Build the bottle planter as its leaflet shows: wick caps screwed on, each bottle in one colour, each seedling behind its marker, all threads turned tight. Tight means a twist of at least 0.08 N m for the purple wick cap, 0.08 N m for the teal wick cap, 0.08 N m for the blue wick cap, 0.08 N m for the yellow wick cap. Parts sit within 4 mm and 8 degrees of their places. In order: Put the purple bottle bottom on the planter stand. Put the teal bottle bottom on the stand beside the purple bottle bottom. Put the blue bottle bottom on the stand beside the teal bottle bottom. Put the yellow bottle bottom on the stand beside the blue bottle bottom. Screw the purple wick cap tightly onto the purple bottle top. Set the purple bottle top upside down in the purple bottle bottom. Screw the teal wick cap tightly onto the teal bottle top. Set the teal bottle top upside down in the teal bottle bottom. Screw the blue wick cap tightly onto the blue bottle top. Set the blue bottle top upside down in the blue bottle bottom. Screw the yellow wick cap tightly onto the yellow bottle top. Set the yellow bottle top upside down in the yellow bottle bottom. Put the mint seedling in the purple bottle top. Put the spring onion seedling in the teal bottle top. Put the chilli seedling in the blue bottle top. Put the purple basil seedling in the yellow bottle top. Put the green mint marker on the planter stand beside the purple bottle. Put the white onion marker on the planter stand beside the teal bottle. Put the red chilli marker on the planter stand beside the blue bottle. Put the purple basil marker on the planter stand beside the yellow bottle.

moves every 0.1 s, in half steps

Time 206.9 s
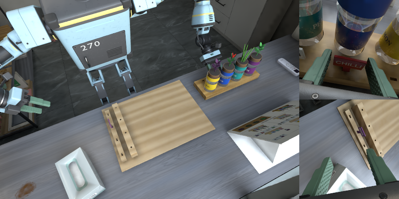C554 R387639343552582523583444509056e301622374 L588694430534553422408500460056e557600511

L483476533
L466464544500502500500
L449458541500506500500
L428466508497510499500
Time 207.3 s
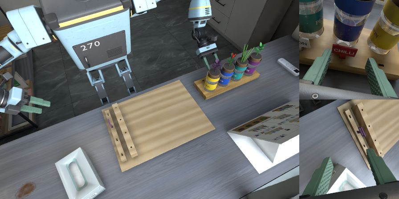C554 R387639344552582523583444509056e301622374 L581687439533553422408500461056e552590516

L410482465496516500500e495502507
L407490440495518498500e505522497
L410492429495520498500
L415494426497520499500
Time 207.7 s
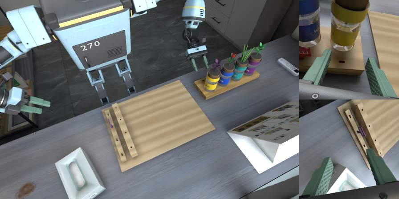C554 R387639343552582523583445509056e301622374 L561684428523549416404500473056e553592516

L419494420497522499500
L423496415498524501500
L428498415498524501500
L425500415498526501500
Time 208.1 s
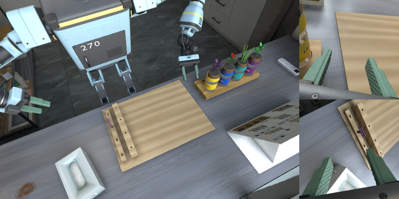C554 R387639343552582523583445509056e301622374 L544683410508548413400500490056e558602509

L425502415500526500500
L426504416499526498500
L423504418499526498500
L419502420500528500500
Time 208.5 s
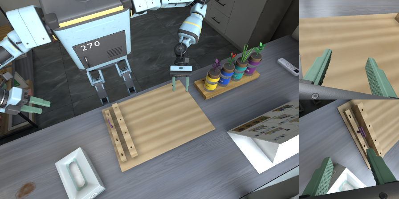C554 R387639344552582523583445509056e301622374 L527684391491548413401500510056e561617497

L419502424500530500500
L416500428499532498500e508534415
L411500431501534497500
L410498438504536498500
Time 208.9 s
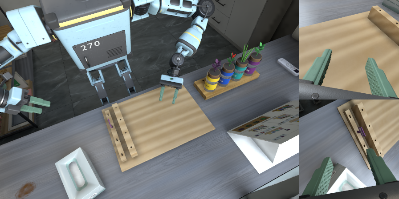C554 R387639344552582523583445509056e301622374 L508684374471548417406501534056e563626478

L404498443504540498500
L400496452503542496500
L392494460503546496500
L392492469505548497500
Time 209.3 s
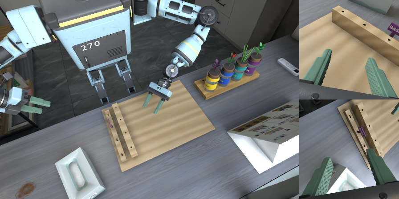C554 R387639344552582523583445509056e301622374 L486684363447551432422501562056e561621451

L393494478504548496500
L393498483504546496500
L392506485504542496500
L398514485504534496500
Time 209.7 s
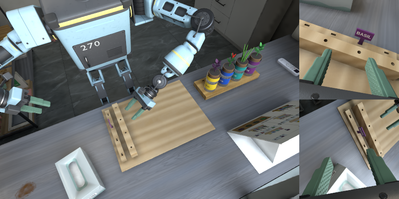C554 R387639343552582523583445509056e301622374 L465683359430554453445501583056e549609424

L407522484504526498500
L433522487502514499500
L457520490500506500500
L481510494
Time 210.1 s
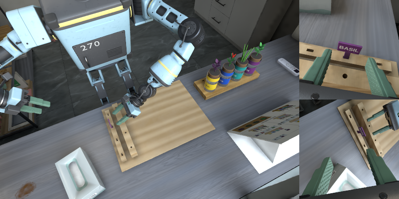C554 R387639343552582523583445509056e301622374 L446688356424556467460500592056e537611411

L495502498500500500500
hold
L500500500
L499502498
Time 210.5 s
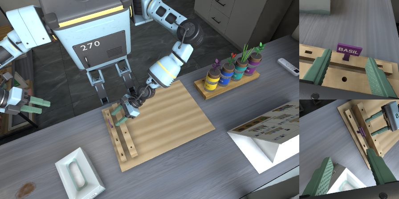C554 R387639343552582523583444509056e301622374 L445689355424556467460500592056e536611410

L491508496
L480514492
L470520489
L466524486500500500496
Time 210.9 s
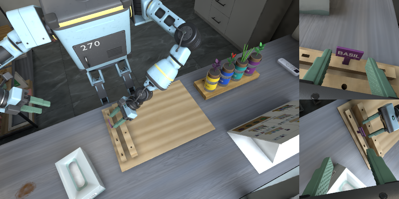C554 R387639343552582523583445509056e301622374 L441691354424556467460500592056e533614408

L471520488
L479514490
L490508494500500500496
hold
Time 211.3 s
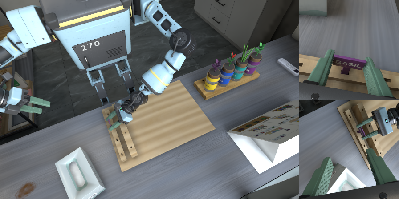C554 R387639343552582523583445509056e301622374 L437695352424556467460500592048e529618405

L500500500500500500496
hold
L500500500500500500496
hold
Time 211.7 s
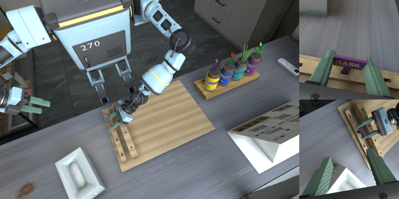C554 R387639343552582523583444509056e301622374 L436695352424556467460500592046e529618405

L500496500
L503482501
L505460502
L513436503500498500500
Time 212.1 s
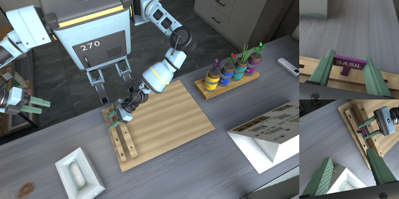C554 R387639343552582523583444509056e301622374 L437691352424556467460500592046e530614405

L524418503
L548424507498494501500
L573444512497490504500
L594476513498484505500
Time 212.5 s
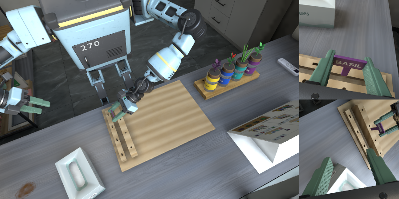C554 R387639343553582523583444509056e301622374 L447675353425555462455501589046e539601412

L601504509498478505500
L603522508497472504500
L604528510497466504500
L601526514496460504500
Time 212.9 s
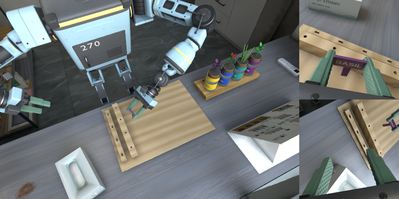C554 R387639343552582523583444509056e301622374 L470678356433552446438500578046e554609430

L602526520496456504500e546578618
L602524529496456502500e535576626
L602520538496456502500e524564627
L597514549498458501500e514546625
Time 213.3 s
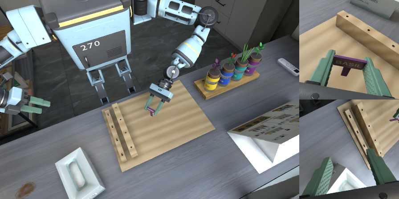C554 R387639343552582523583444509056e301622374 L490683361451549428418500557046e562624457

L592508557498462501500e507528620
L588504563498466501500e501508612
L585504569499468503500e497492605
L581500571499470503500
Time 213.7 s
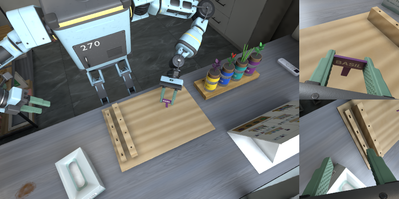C554 R387639343553582523583444509056e301622374 L512684376475548416404500529046e563626482

L578502575500470500500
L575500576502472499500
L573498577502474499500
L571498578501474502500
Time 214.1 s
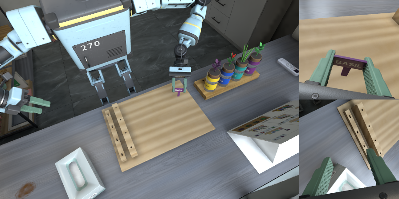C554 R387639344552582523583444509056e301622374 L529684393494549413400500508046e561615499

L570498581501474502500
L568498582503476501500
L569498584504474500500
L570498585507470501500e480438535
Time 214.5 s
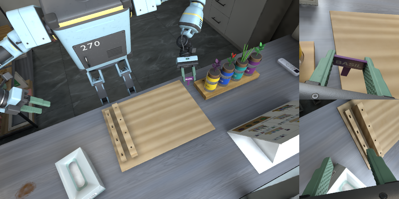C554 R387639343552582523583444509056e301622374 L545683412510550414401500488046e558600508

L573496577507468501500
L583492548502466499500
L585494517496468497500
L568504497495478498500
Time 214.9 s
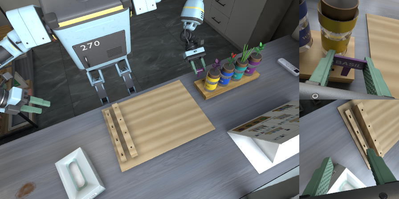C554 R387639344552582523583444509056e301622374 L562682423531551420407500464046e555592513

L541514488497490499500
L518512491
hold
hold
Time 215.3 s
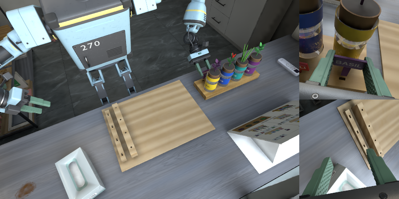C554 R387639343552582523583444509056e301622374 L568684421535550421408500460046e556595511

hold
hold
L500510504503500501504
L501518506507498501500
L501516502505498502500
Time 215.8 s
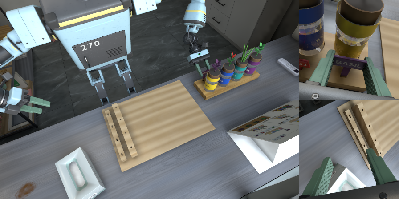C554 R387639343552582523583444509056e301622374 L568686422535552422409501460045e557596511

L501512497
L500510496
L500510496
L502510499
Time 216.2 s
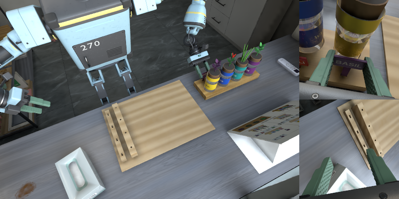C554 R387639343552582523583444509056e301622374 L568688421535553423409501459045e557598510

L501510502
L499508503
hold
hold
